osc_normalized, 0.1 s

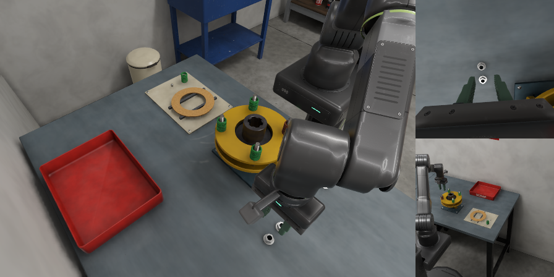R 611 227 86, 0 0 -100, -1 -100 0, 37. Base. Camera 843 299 581, -41 -49 -77, -76 65 -1

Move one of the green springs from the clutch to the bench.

[-0.061, -0.078, 0.147, 0.000, 0.000, 0.000, 0.31, 0.000, 0.000, 0.000]
